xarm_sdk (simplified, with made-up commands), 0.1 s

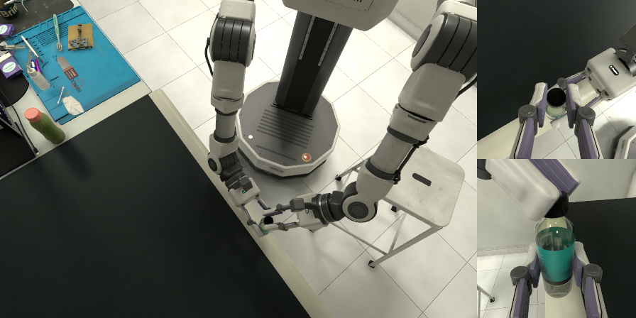R 723 51 74, 56 81 -17, 82 -57 0, 33. L 720 53 150, 32 -70 -64, -91 -42 0, 22. Camera 915 14 904, -38 -11 -92, -37 93 4
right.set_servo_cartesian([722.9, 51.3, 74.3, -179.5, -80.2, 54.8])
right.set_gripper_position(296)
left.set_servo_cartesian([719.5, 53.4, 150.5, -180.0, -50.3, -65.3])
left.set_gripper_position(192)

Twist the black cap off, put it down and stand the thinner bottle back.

right.set_servo_cartesian([722.9, 52.0, 74.1, -179.2, -80.0, 54.3])
right.set_gripper_position(212)
left.set_servo_cartesian([718.3, 52.7, 150.6, -180.1, -50.3, -55.2])
left.set_gripper_position(0)
